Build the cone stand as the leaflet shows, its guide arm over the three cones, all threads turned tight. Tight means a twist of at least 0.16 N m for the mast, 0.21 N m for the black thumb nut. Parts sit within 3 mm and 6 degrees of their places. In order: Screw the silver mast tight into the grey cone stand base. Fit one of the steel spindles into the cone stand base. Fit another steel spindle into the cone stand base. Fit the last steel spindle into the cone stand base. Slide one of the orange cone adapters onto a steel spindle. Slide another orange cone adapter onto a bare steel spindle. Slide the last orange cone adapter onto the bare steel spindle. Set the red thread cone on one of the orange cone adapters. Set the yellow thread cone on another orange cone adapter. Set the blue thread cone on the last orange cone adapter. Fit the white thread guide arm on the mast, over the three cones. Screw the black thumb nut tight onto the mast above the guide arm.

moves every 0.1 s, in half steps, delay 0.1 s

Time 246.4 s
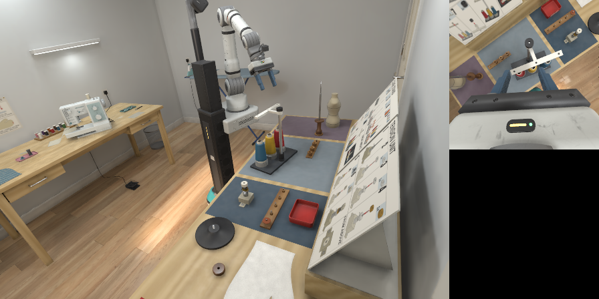C529 R540583533524587456413499451060e503503644

done
